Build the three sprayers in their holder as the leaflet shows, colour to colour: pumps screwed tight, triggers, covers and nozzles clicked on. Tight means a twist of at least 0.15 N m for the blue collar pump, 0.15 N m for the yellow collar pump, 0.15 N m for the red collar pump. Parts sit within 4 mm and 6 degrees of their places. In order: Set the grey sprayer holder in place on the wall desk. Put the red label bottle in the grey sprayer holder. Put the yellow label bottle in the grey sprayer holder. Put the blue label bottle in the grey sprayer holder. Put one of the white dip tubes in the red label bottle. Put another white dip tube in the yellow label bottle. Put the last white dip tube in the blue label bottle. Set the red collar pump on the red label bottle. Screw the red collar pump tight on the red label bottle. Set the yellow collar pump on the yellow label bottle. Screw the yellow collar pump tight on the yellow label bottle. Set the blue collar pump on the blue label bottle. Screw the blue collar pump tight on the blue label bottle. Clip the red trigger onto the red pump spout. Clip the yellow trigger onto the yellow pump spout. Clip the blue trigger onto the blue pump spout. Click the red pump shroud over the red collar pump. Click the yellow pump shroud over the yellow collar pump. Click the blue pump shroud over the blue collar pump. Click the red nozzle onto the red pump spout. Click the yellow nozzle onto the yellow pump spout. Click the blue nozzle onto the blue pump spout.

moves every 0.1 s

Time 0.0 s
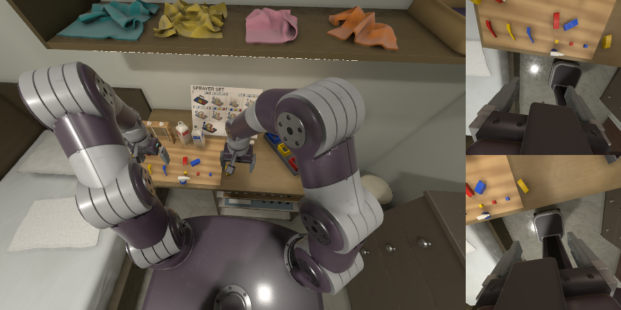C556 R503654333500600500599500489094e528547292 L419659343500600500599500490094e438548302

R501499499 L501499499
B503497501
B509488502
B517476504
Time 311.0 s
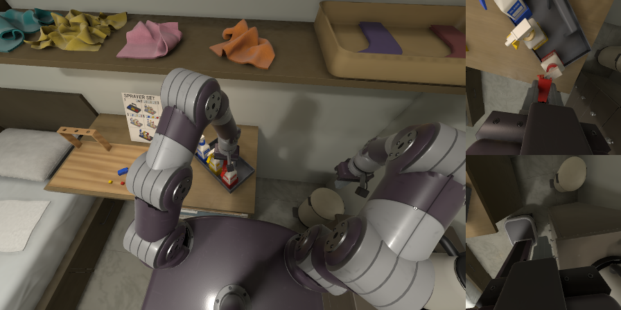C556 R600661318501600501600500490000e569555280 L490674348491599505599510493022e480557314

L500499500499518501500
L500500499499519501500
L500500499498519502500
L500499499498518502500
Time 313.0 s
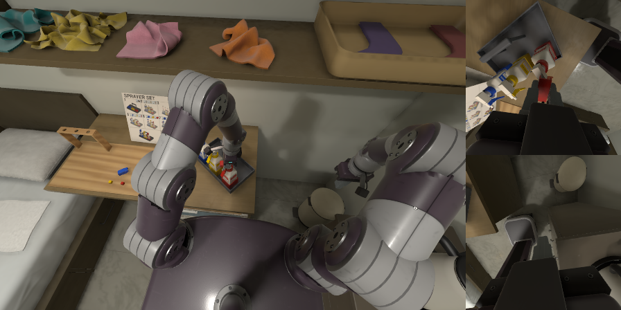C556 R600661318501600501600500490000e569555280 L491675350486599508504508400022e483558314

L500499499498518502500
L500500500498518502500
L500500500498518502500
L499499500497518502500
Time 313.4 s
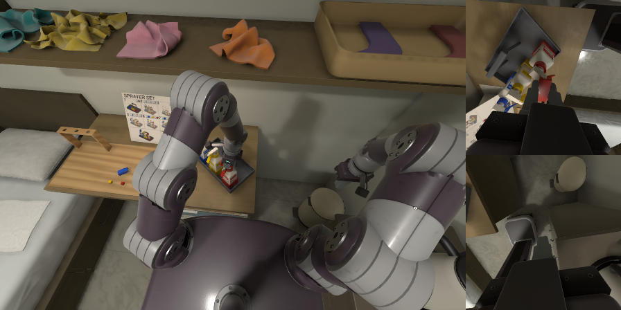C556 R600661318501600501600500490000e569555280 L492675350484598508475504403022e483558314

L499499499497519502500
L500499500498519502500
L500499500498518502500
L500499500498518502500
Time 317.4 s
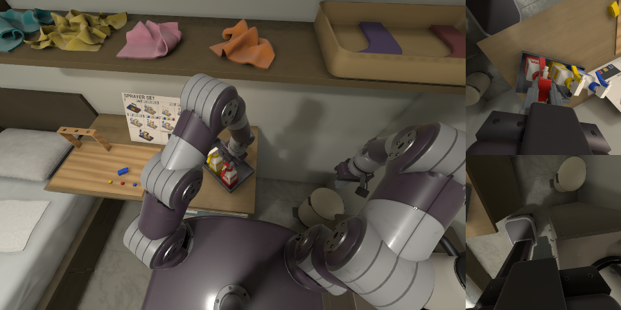C556 R600661318501600501600500490000e569555280 L494675351477597512426475563022e488560314

L499503499499506501500
L499505499
L499504499
L498502500
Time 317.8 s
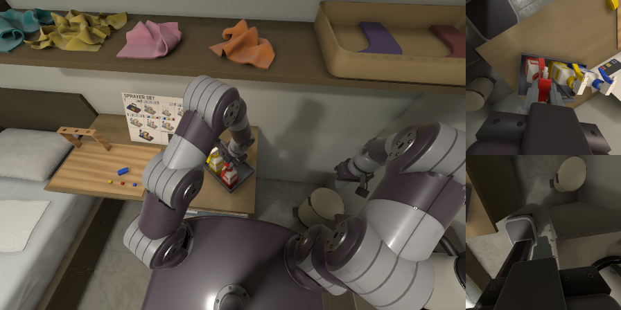C556 R600661318501600501600500490000e569555280 L494677351477596512432475569022e488561315

L497501501500500499500
L496500502498500498500
L497500501495500495500
L498500500496500495500
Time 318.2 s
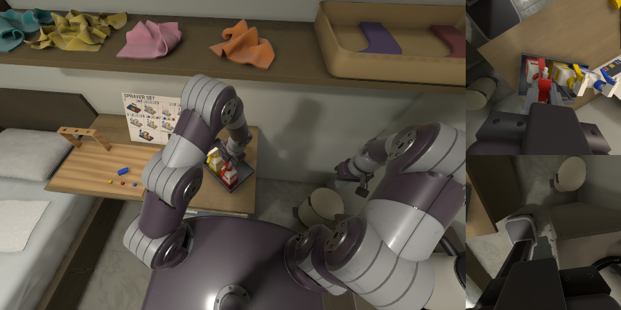C556 R600661318501600501600500490000e569555280 L493678352479597510431478569022e486561317

hold
L499499499
hold
hold
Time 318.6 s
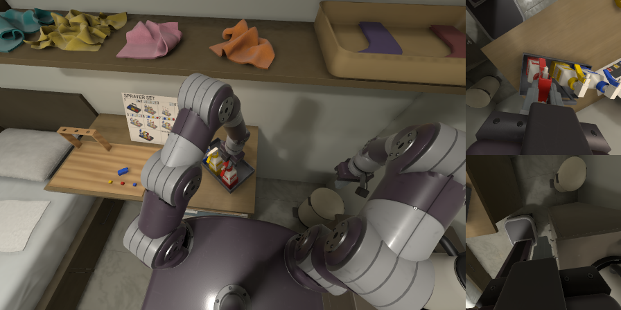C556 R600661318501600501600500490000e569555280 L493678352482598507431482570022e486561317

hold
L499495499500498500500
L499490499500496500500
L499488499500495500500
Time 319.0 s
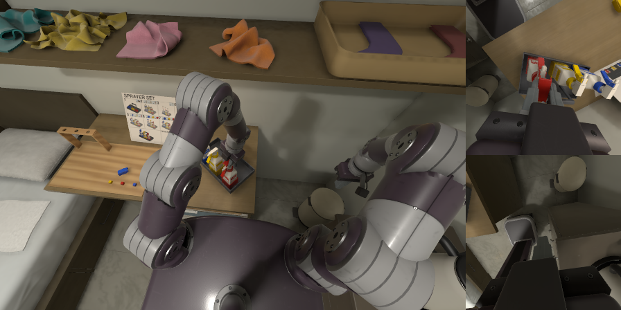C556 R600661318501600501600500490000e569555280 L493675352482598507428482567022e485560316

L498489499500492500500
L499491499503481498500
L499493499506470497500
L498495498508460496500
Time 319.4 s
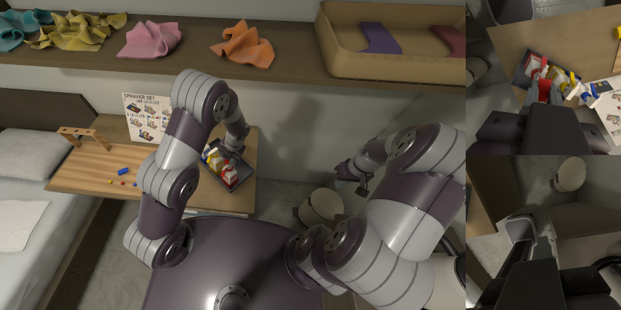C556 R600661318501600501600500490000e569555280 L493672352483598506412482544022e484557314

L498497498508452495500
L498498498508449495500
L497498498507449496500
L497498497507449496500
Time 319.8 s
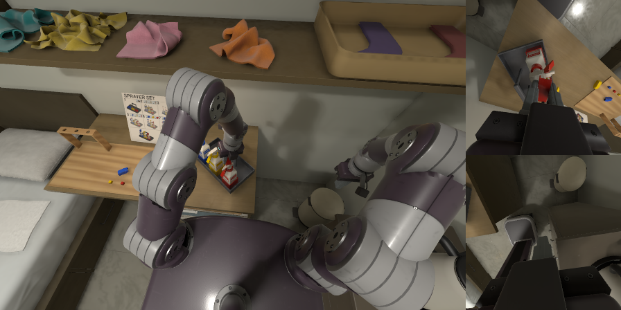C556 R600661318501600501600500490000e569555280 L492671352485599506409489459022e482556314

L497498497507449496500
L497498497506448496500
L497499497506448496500
L497499497506448496500
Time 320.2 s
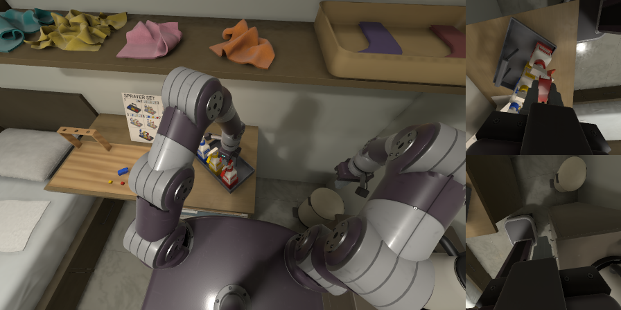C556 R600661318501600501600500490000e569555280 L491671351488599505466500406022e481556313

L497499497506448496500
L497499497505449497500
L497499497505449497500
L498499497505448496500
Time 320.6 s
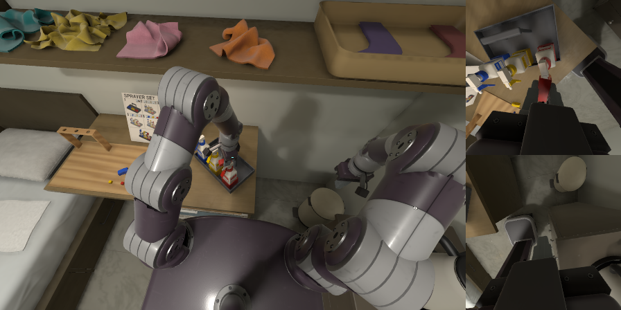C556 R600661318501600501600500490000e569555280 L490670350490599504544508410022e479555313

L497500497504448496500
L497500497504448497500
L497499498504448497500
L497499497504448497500
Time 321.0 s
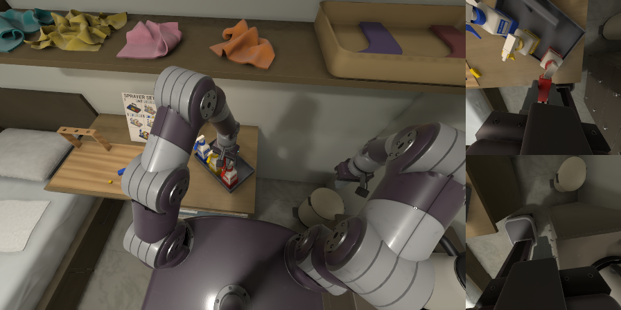C556 R600661318501600501600500490000e569555280 L489671349492600503595508470022e478555313

L497500497503448497500
L497500497503448497500
L497500497503448497500
L497500497502447498500
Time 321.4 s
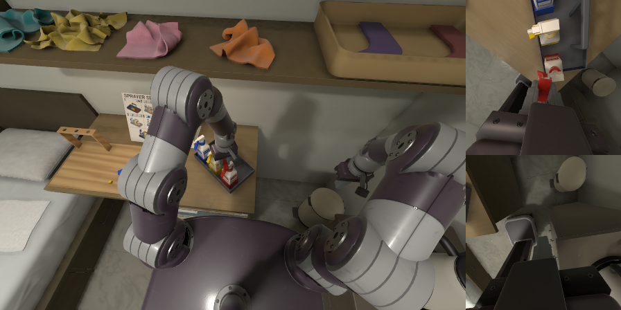C556 R600661318501600501600500490000e569555280 L488671348494600502592504539022e477555312

L498500497502448498500
L498501497502448498500
L497501497502448498500
L497500498502448498500
